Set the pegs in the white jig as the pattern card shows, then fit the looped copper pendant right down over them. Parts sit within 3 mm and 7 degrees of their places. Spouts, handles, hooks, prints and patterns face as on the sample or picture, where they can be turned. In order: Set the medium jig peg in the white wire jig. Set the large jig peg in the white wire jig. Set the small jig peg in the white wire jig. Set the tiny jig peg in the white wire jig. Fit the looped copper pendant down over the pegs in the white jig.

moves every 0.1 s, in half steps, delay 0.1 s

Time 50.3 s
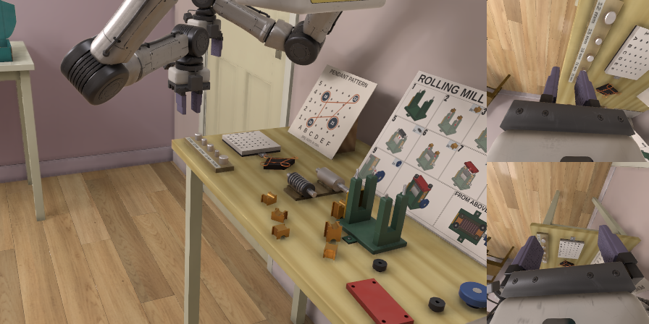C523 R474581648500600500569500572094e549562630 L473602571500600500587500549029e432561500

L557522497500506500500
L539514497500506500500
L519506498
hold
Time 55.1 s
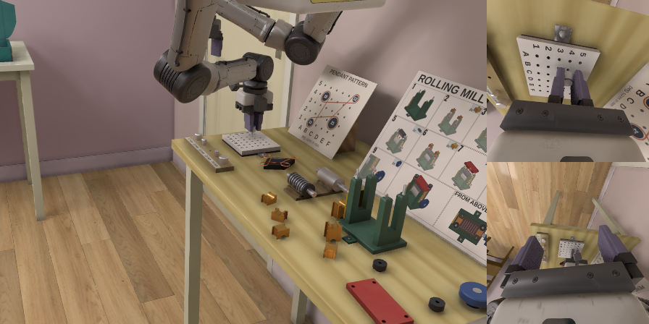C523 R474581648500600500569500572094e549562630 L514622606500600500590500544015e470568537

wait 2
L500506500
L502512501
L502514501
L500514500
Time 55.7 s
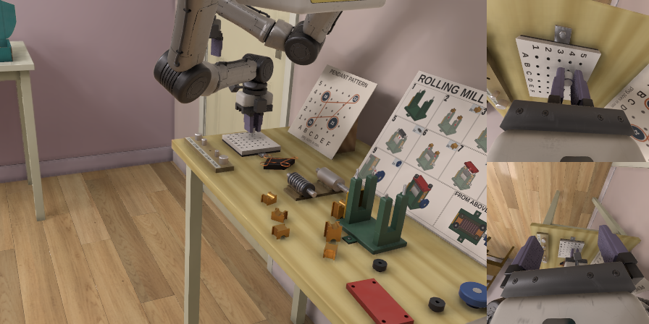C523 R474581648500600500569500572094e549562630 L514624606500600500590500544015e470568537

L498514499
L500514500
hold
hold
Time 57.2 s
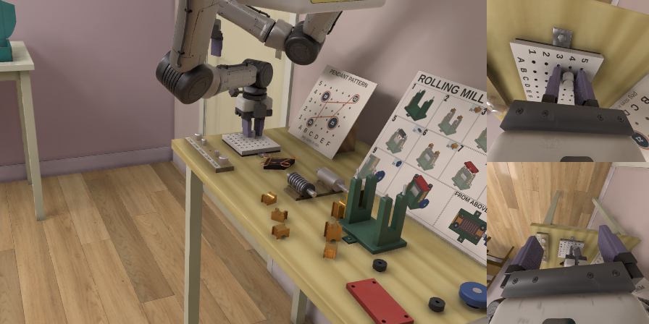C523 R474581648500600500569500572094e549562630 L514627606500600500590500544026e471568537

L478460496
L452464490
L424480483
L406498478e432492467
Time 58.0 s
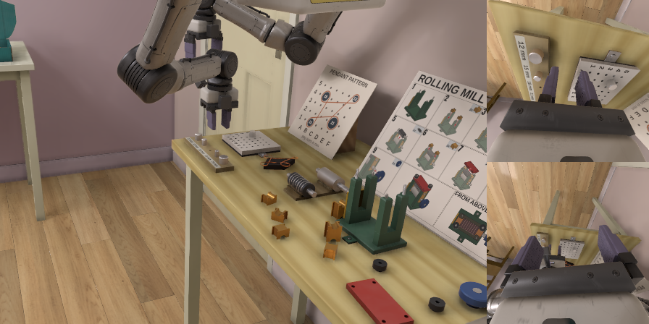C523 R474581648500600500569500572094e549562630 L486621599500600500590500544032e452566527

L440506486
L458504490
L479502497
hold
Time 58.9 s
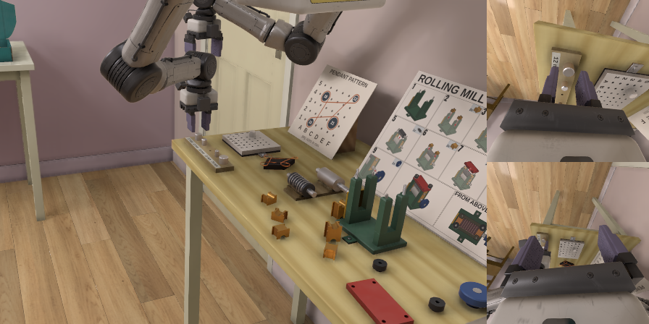C523 R474581648500600500569500572094e549562630 L475622597500600500590500544032e444564522

L502532501
L502526501
L500516500
hold
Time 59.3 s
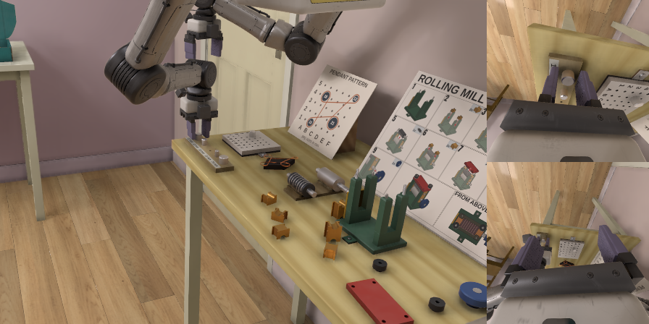C523 R474581648500600500569500572094e549562630 L475628597500600500590500544032e446565522

hold
L500500500500500500468
hold
hold
hold
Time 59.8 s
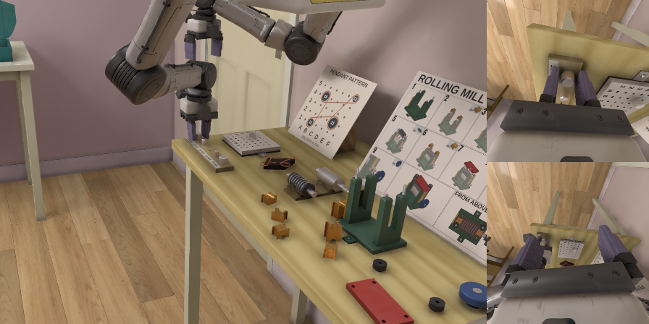C523 R474581648500600500569500572094e549562630 L475628597500600500590500544025e447565522

hold
hold
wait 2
L499482502
L502464501
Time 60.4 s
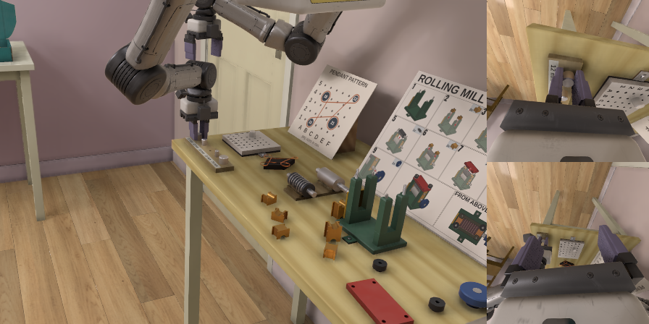C523 R474581648500600500569500572094e549562630 L475628597500600500590500544019e447565522

L516448499
L535450493e496496505
L567468486
L594490481
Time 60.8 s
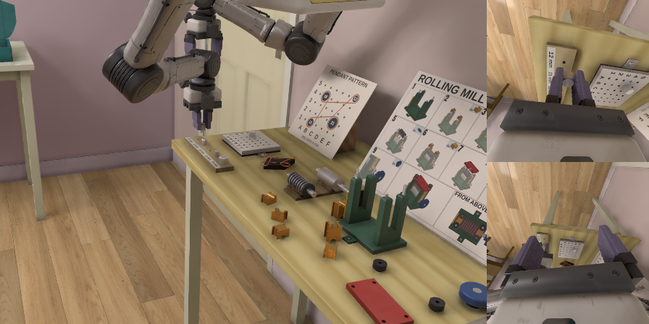C523 R474581648500600500569500572094e549562630 L479619596500600500590500544019e445565522

L611502479
L608504480
L596506482
L584510483
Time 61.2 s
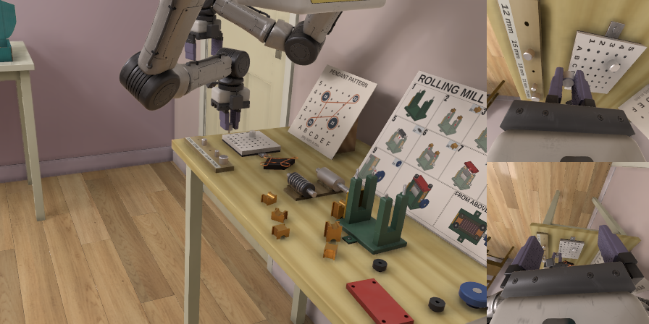C523 R474581648500600500569500572094e549562630 L499618592500600500590500544019e455569523

L556520490
L525526494e516504503
L505518498
hold
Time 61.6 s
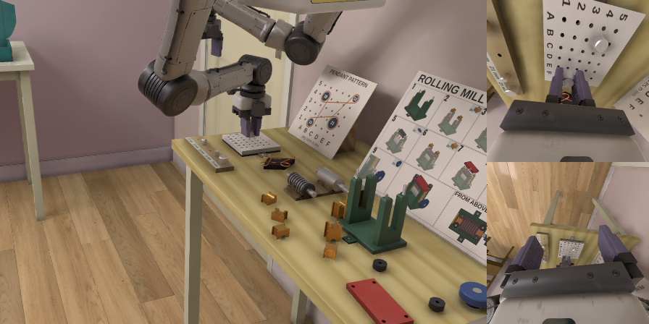C523 R474581648500600500569500572094e549562630 L512622590500600500590500544019e463572524

L500502500
hold
hold
L500504500
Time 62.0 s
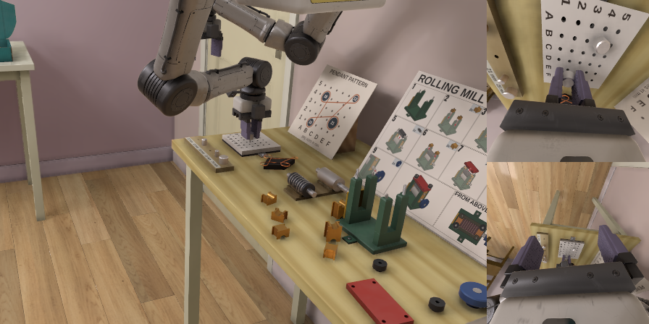C523 R474581648500600500569500572094e549562630 L512623590500600500590500544019e463572524

L500510500
L500514500
L500516500
L500516500
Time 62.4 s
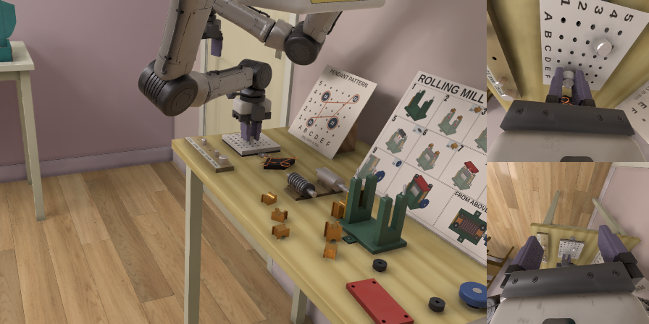C523 R474581648500600500569500572094e549562630 L512624590500600500590500544019e464572524

L500512500
L500506500
hold
L500502500
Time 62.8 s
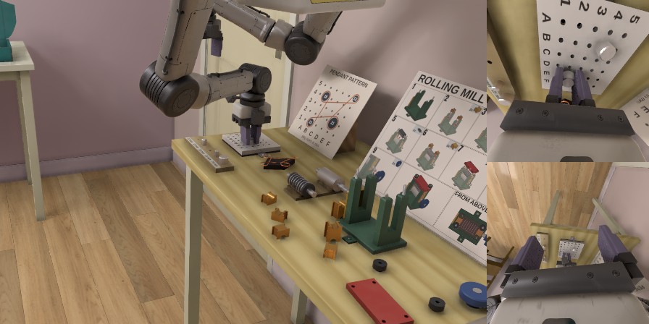C523 R474581648500600500569500572094e549562630 L512627590500600500590500544019e464572524

hold
L500502500499498502510
hold
L500502500500500500500
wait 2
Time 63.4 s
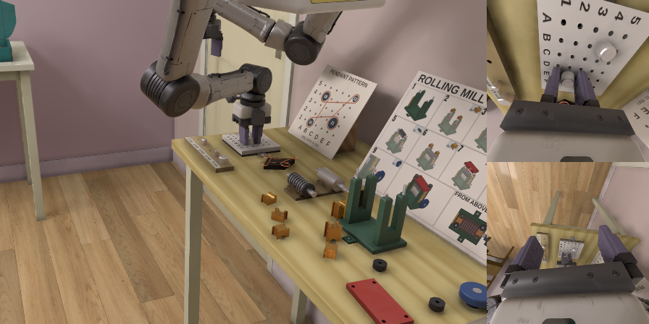C523 R474581648500600500569500572094e549562630 L512627590500600500590500544029e465572524

hold
L500482500
L494464499500500500497
L472460498
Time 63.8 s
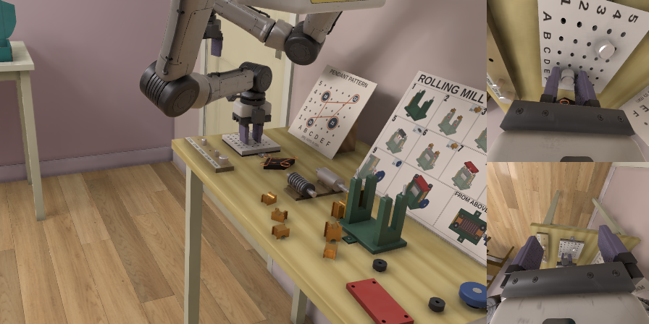C523 R474581648500600500569500572094e549562630 L512625590500600500590500544029e464572524

L443466494
L415484492
L400502491e434480472
L400512491
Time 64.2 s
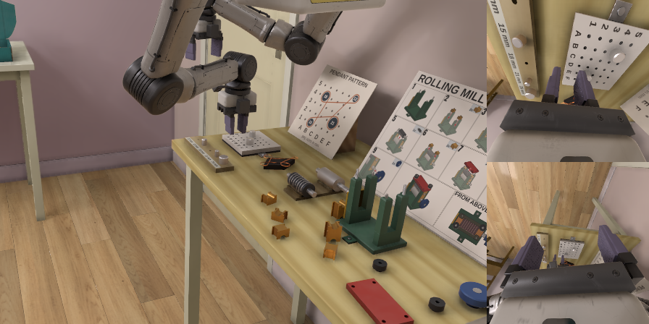C523 R474581648500600500569500572094e549562630 L499619589500600500590500544026e456570521

L408510493
L432508493
L453506495
L479504498
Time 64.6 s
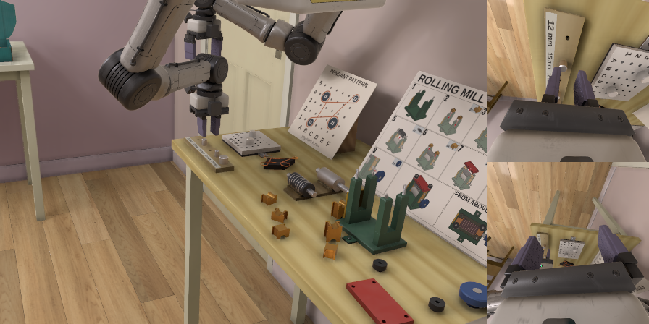C523 R474581648500600500569500572094e549562630 L481621587500600500590500544026e445566515

hold
L500500500
hold
L500502500
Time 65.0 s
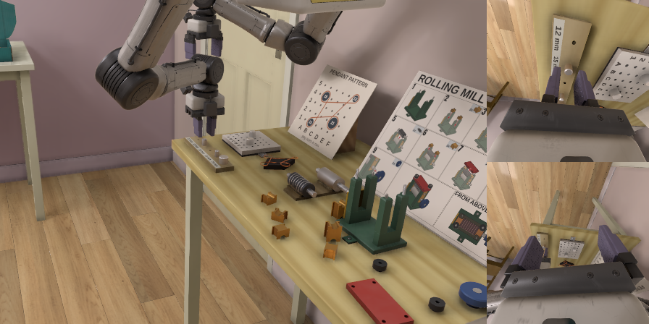C523 R474581648500600500569500572094e549562630 L480622587500600500590500544026e444566514

L502512501
L502524501
L502530501
L501528503
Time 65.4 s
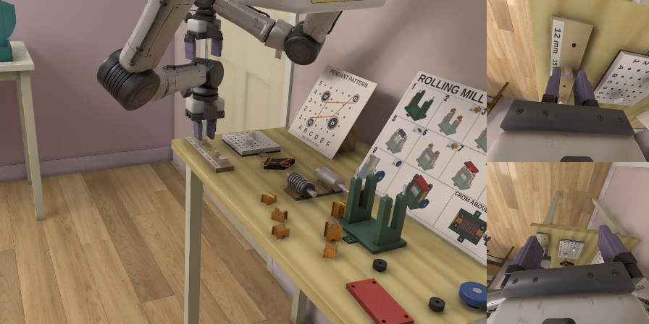C523 R474581648500600500569500572094e549562630 L480625587500600500590500544026e444566514

L502516501
L500506500
hold
L500500500500500500474
hold
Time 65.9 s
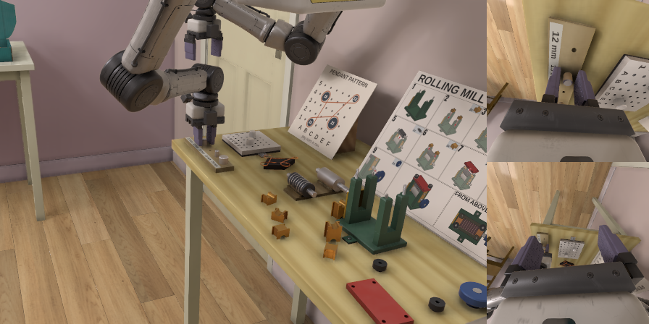C523 R474581648500600500569500572094e549562630 L480628587500600500590500544026e446567514

hold
hold
hold
hold
hold
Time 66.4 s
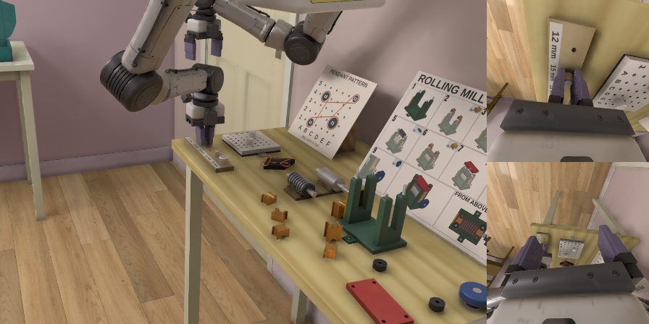C523 R474581648500600500569500572094e549562630 L480628587500600500590500544013e446567514

hold
L499484502
L501468503
L513458509
L533460519
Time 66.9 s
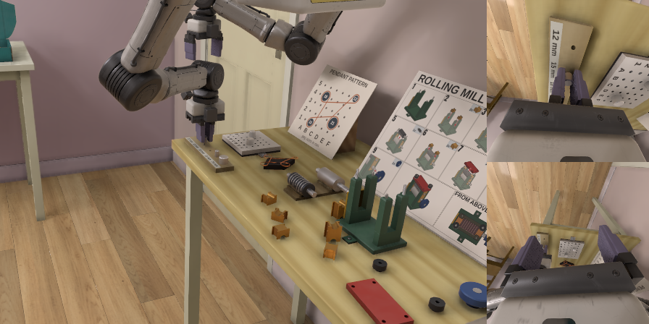C523 R474581648500600500569500572094e549562630 L480625587500600500590500544013e445567515

L559476534e529502545
L576494544
L579502548
L570506539
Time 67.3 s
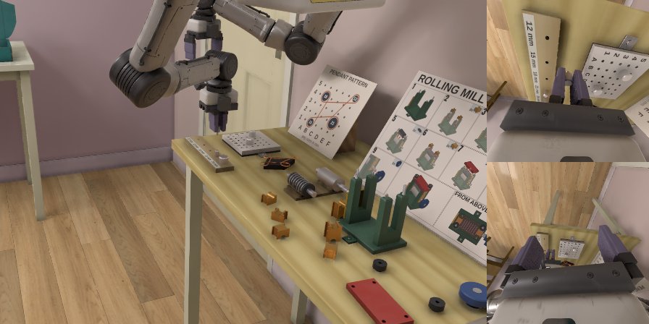C523 R474581648500600500569500572094e549562630 L491620594500600500590500544013e451567523

L547512527
L526518515
L511514505
hold
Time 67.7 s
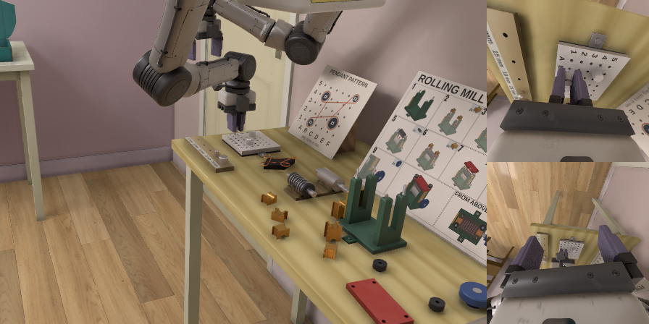C523 R474581648500600500569500572094e549562630 L501622600500600500590500544013e460568530

hold
hold
L500506500
L500510500
L500514500
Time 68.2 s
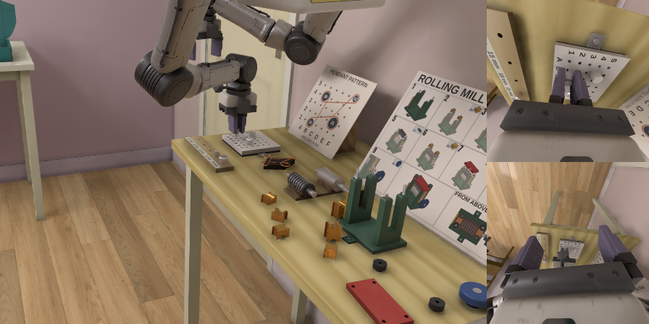C523 R474581648500600500569500572094e549562630 L502623600500600500590500544013e461568530

L500514500
L500514500
L500512500
L500508500
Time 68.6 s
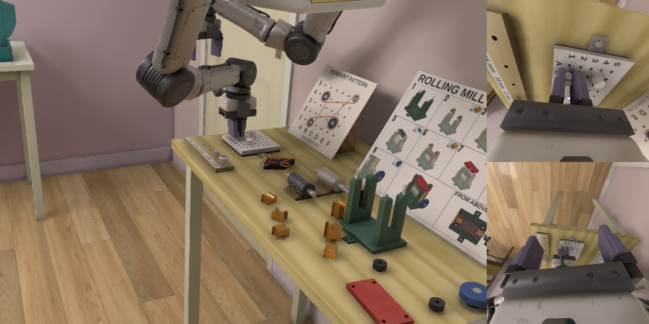C523 R474581648500600500569500572094e549562630 L502626600500600500590500544013e461569530

hold
hold
L500502500500500500510
hold
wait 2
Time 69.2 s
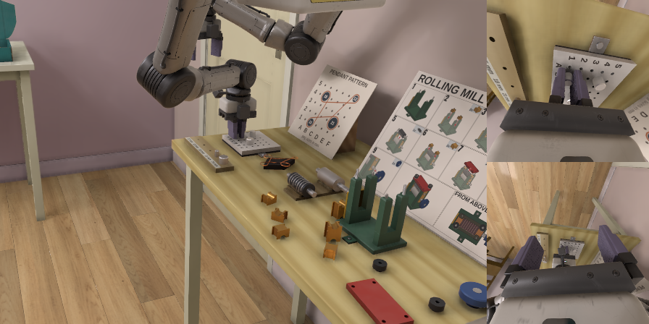C523 R474581648500600500569500572094e549562630 L502627600500600500590500544013e462569530

hold
hold
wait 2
L500486500
L499470497
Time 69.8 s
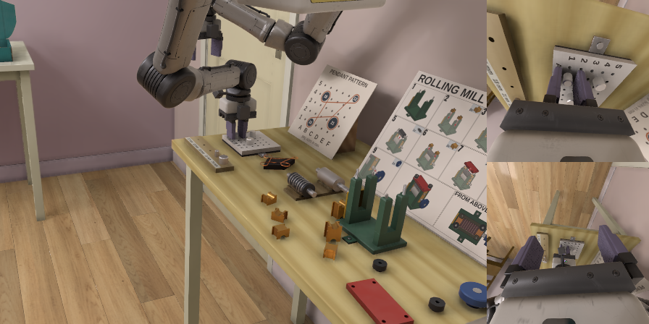C523 R474581648500600500569500572094e549562630 L502627600500600500590500544023e462569530

L492458485
L485460466e466498474
L476478439e457502452
L470500421
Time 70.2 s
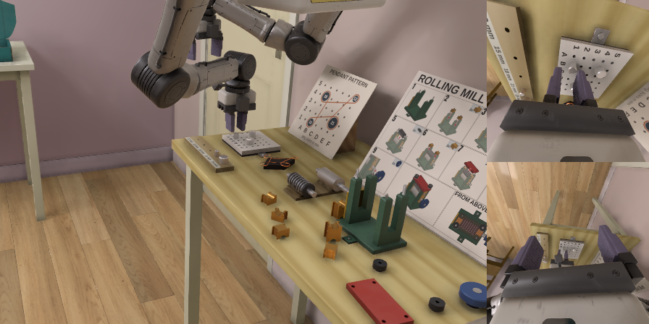C523 R474581648500600500569500572094e549562630 L501620597500600500590500544023e458568527

L467510408
L468510411
L470510421
L475510432
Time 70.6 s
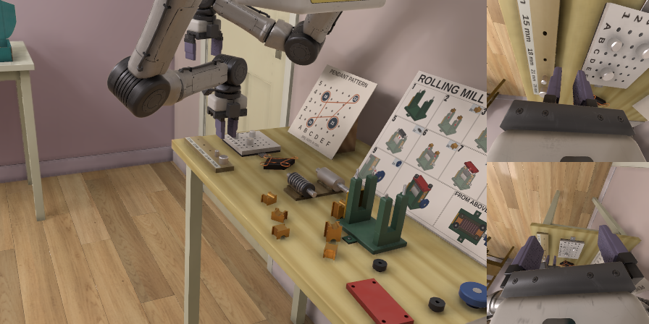C523 R474581648500600500569500572094e549562630 L494620579500600500590500544023e449569511

L481506448
L485504466
L493502483e488494488
hold
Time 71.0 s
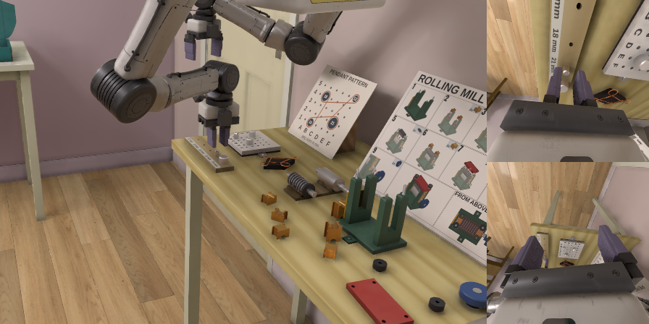C523 R474581648500600500569500572094e549562630 L490622568500600500590500544023e444569500

hold
hold
L500514500
L501526503
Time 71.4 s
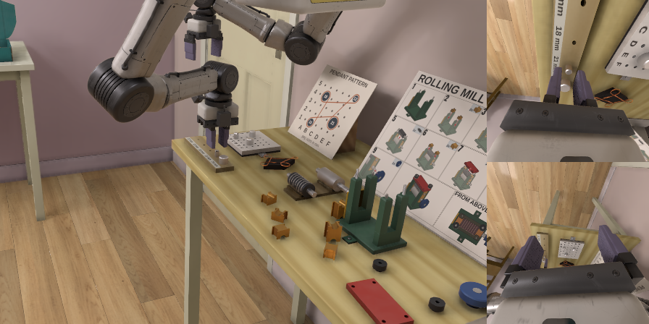C523 R474581648500600500569500572094e549562630 L489622567500600500590500544023e444568500

L502532501
L502526501
L500516500
hold
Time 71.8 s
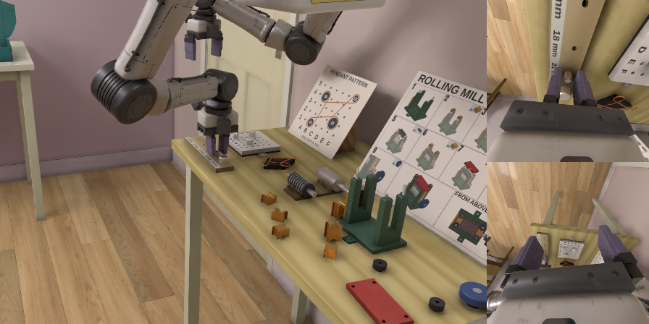C523 R474581648500600500569500572094e549562630 L490627567500600500590500544023e445569500

hold
L502500501500500500477
hold
L500500500
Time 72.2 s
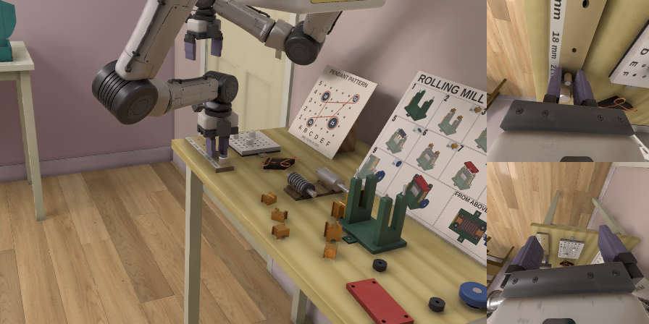C523 R474581648500600500569500572094e549562630 L490628567500600500590500544023e446569500

hold
hold
hold
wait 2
L500482500
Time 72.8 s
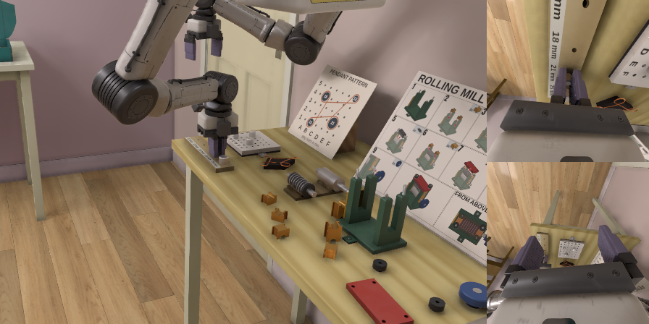C523 R474581648500600500569500572094e549562630 L490628567500600500590500544010e446569500

L502464501
L508448506
L522444515
L549460533
